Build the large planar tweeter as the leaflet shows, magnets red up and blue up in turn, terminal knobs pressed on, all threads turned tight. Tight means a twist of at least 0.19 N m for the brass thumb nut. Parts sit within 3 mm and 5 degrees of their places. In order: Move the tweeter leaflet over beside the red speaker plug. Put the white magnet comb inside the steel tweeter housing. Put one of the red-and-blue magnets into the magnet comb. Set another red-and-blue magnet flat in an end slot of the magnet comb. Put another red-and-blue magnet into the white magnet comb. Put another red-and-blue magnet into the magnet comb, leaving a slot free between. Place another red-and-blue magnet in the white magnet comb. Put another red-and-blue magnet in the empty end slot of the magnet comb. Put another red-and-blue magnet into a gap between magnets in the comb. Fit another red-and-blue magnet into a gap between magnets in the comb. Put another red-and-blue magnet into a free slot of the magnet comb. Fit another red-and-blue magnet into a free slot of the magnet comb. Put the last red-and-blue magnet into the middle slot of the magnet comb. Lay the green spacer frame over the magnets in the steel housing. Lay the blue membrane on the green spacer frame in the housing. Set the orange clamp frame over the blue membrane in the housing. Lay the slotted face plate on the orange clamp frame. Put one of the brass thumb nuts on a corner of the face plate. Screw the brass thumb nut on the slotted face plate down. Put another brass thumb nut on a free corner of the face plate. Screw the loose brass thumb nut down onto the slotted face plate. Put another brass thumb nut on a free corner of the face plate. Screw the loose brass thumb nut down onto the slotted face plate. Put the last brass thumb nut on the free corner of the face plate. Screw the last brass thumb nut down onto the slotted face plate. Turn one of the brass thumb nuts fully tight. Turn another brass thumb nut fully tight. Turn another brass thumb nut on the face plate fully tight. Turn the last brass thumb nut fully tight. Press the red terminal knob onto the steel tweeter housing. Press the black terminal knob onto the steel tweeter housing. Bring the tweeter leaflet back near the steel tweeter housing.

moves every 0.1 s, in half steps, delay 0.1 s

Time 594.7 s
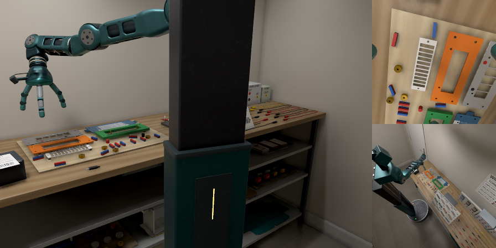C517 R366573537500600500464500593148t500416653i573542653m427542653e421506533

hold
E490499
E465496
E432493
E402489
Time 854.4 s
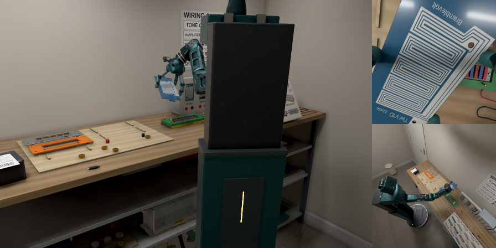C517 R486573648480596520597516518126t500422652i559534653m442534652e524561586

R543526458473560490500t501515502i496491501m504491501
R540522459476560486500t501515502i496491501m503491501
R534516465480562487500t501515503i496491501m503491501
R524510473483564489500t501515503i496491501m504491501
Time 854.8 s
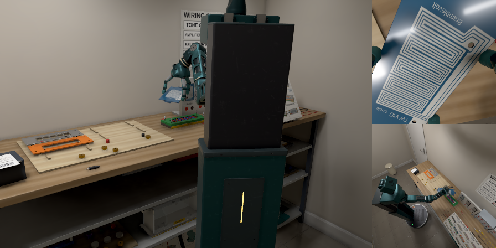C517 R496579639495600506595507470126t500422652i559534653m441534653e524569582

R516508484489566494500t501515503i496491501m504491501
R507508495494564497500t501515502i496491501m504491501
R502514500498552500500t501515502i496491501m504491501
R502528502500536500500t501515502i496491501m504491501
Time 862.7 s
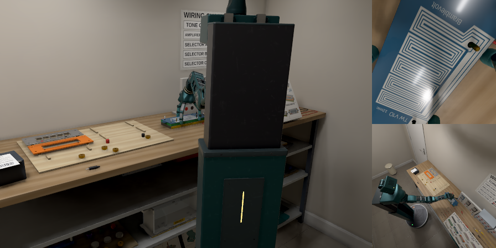C517 R505616660499600500560501420137t500417651i564537653m436537653e526571582

Rt500503501i506503500m495503500
Ri501501500
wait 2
R500496500
R500474500t500499500i501501500m499501500
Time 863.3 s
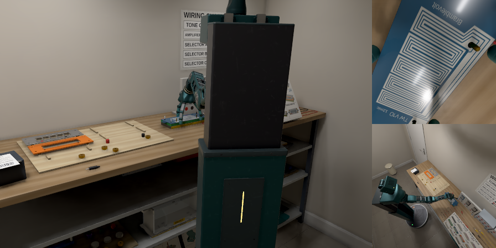C517 R505616660499600500560501420143t500420652i569540653m431540652e526571582

R500446502
R499416508502500500500
R498394514506498501500
R496386524514498504500
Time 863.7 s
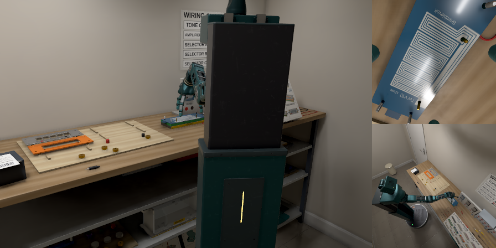C517 R505599662499600503561503421146t500419652i570541652m430541652e525564585

R493388533517498507500
R492388537519494507500
R494392540519486505500
R502414541522462499500
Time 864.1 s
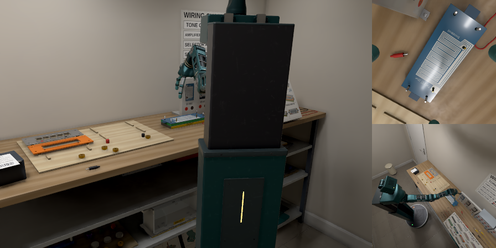C517 R503575670494598516565516425146t500419652i570541652m430541652e526551589

R507438537527436494500
R507464519530420490500
R504480501530414486500
R496488489533412481500
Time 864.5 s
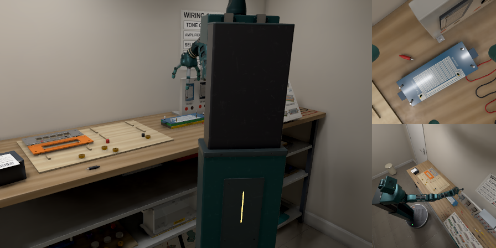C517 R504565675488594532595521475146t500419652i570541652m430541652e532540592

R490486486534414475500
R489492490537418467500
R492496497542420462500
R499494508543426456500
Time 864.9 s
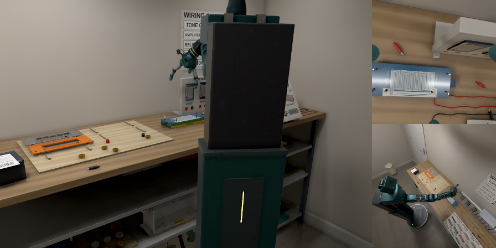C517 R502563674484585549592495539146t500419652i570541652m430541652e532539592

R509486520546432452500
R522480530547436444500
R532480533545440440500
R540480532538442433500
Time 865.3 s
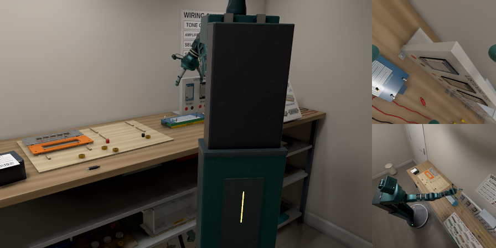C517 R507559680486571569552445566146t500419652i570541652m430541652e529536592

R546484529533444428500
R552488520523444425500
R557498510513444423500
R557504500504444422500
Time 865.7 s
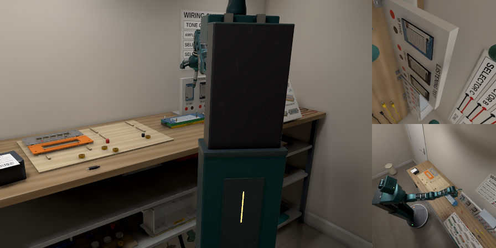C517 R518557685491563577485423562146t500419652i570541652m430541652e527534592

R556510492493444422500
R551516483483444425500
R546520476475444425500
R534520475470440429500
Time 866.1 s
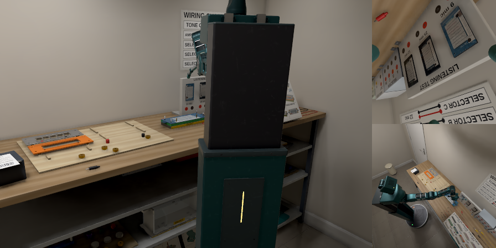C517 R529560682496573568430450550146t500419652i570541652m430541652e526535591

R524518477467436434500
R515512480466432440500
R507508483467428447500
R498518488468426455500
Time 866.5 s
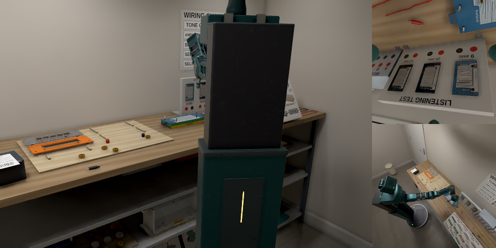C517 R534563676506588547400504504146t500419652i570541652m430541652e523540590

R492538489471430463500
R488570484476452482500
R487600478478478497500
R491606462477500507500
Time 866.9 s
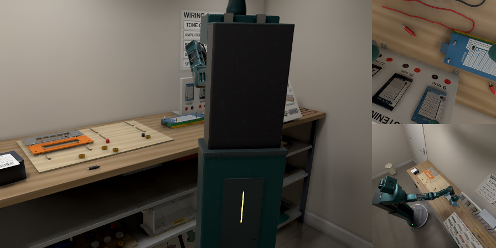C517 R531578672506595531407517466146t500419652i570541652m430541652e522552588

R494598445474512510500
R496586429470522510500
R495574422468526509500
R494556434471522506500
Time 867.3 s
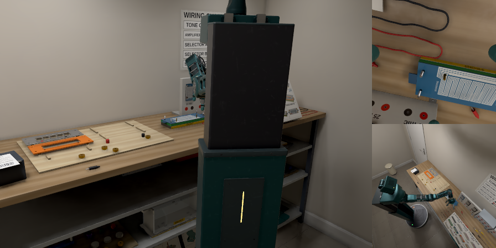C517 R530597657501600509403503477146t500419652i570541652m430541652e523561586

R495540453479516505500
R496520473488508502500
hold
hold
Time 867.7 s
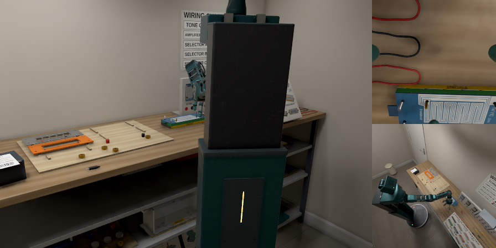C517 R529603650500600499401500484146t500419652i570541652m430541652e523563585

hold
B500500501
B498500507
B494500520
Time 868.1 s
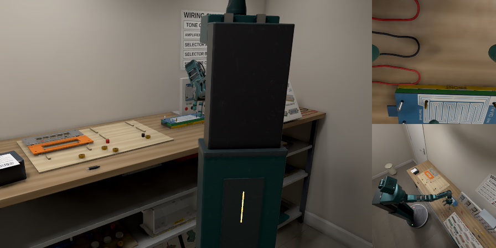C517 R528603650500600499401500483146t500419652i570541652m430541652e522563585

B489500534
R496496497 B485499547
B482499558
R497498497 B479499565
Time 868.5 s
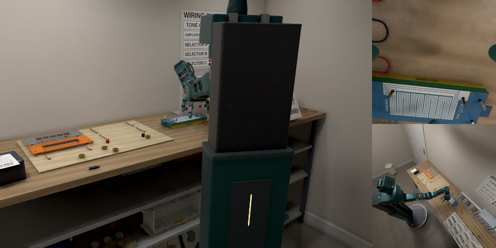C517 R507602641500600499404500470146t500419652i570541652m430541652e510562576

B477499571
B476498574
B477498574
B478498570
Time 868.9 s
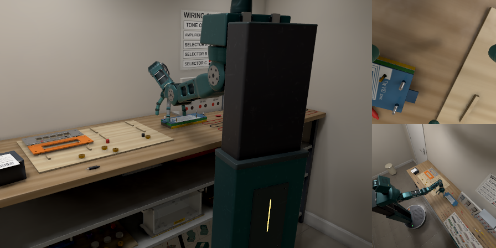C517 R476602620500600499413500450146t500419652i570541652m430541652e493562557

B479499564
B482499555
B485499546
B489499534
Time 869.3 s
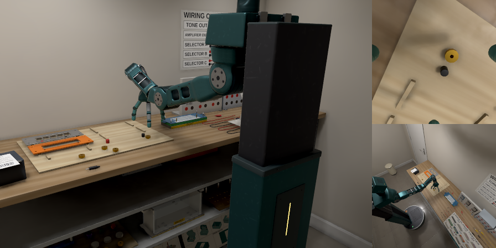C517 R455602599501600499423500436146t500419652i570541652m430541652e483562540

R500502503 B494500520
R502502504 B499500509
R503502505 B507500511
B517500524
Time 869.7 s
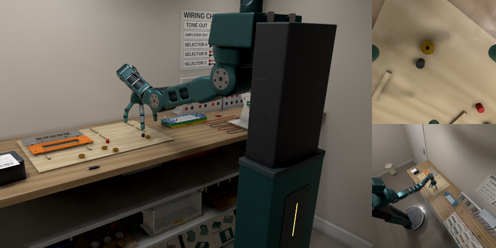C517 R450602594500600499426500432146t500419652i570541652m430541652e480563537

R496502502 B528501540
R492504500 B537501554
B544502563
R494504500 B548503570
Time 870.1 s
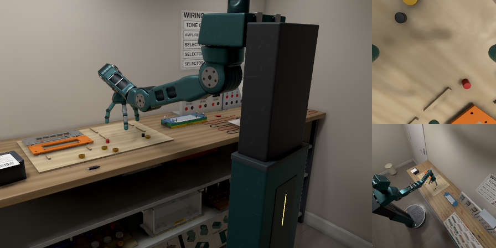C517 R421602590500600499437500422146t500419652i570541652m430541652e460562537

B550503573
B550503571
B547503567
B541503560
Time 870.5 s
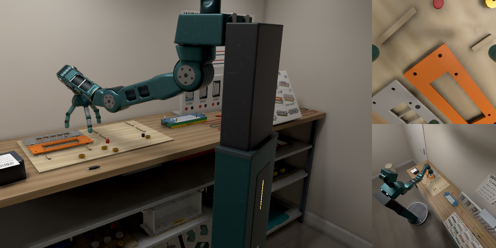C517 R382603575501600499455500411146t500419652i570541652m430541652e431562532

B534502549
B525501535
R507494501 B515501520
hold
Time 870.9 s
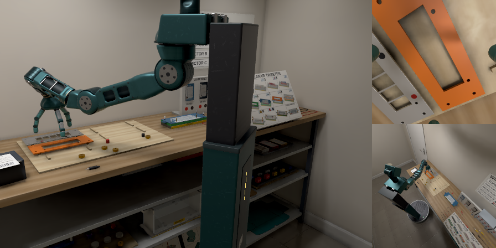C517 R362603564501600500466500406146t500419652i570541652m430541652e416562526

hold
R504498500
hold
hold
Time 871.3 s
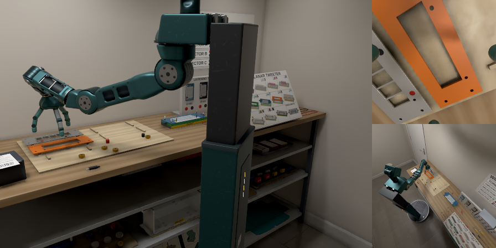C517 R363602564501600499465500406146t500419652i570541652m430541652e416562527

R498502501
hold
hold
hold
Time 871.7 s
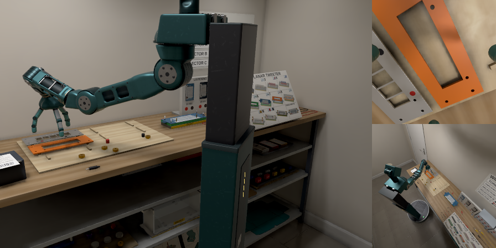C517 R363602564501600499465500406146t500419652i570541652m430541652e416563527

hold
R508504516500502500500
R516508530500506500500
R514518527
